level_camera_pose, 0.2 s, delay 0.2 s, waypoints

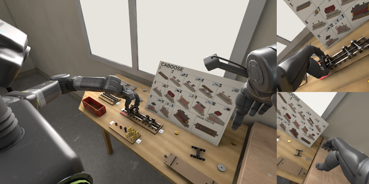R 265 289 286, 0 100 0, 64 0 77, 62, tips 15 9 124, 21 85 126, 4 86 125, -12 86 122, -28 88 109. L -52 529 616, -1 100 1, -65 0 -76, 44, tips 15 -17 124, 24 -76 125, 7 -76 125, -10 -43 56, -22 -42 51. Base. Camera 586, -2 56 82, 100 3 0
R566572322500600500564500577062t500500500i500500500m500500500r500500500l500500500 L487632404499600501435500424044t500500500i500500500m500500500r500500500l500500500 B500500500

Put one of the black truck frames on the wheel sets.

R566572322500600500564500577061 L487633404500600500435500424030t501487498i499507499m500507498l501501501
